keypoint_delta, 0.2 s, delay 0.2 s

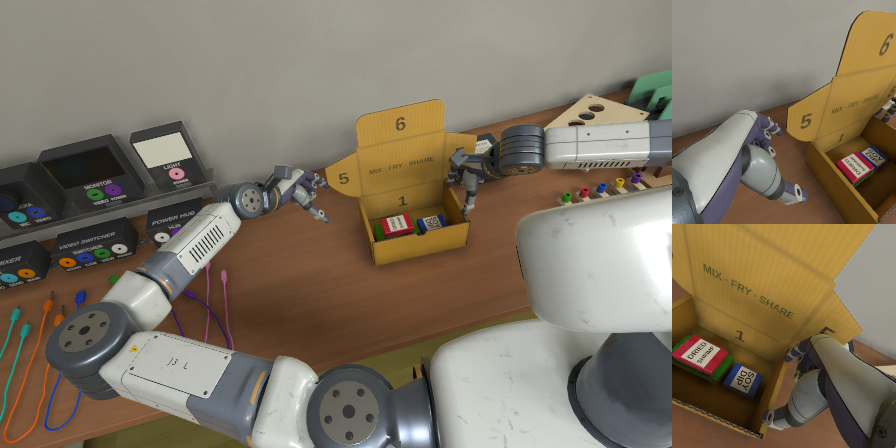R 185 636 638, -21 98 -3, -16 0 99, 53, tips 15 0 124, 15 92 126, 6 44 74, -10 40 66, -21 40 59. L -111 609 635, 64 76 7, 0 9 -100, 57, tips 15 2 125, 15 -96 126, 6 -43 74, -10 -40 66, -21 -39 60. Base. Camera 736, -10 73 67, 99 14 0

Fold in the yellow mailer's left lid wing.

R500514501500499502502500493t500502501i500502499m500500500l500500500 L547501462502501501497499510t500501500m500500500r500500500l501500499 B500500500
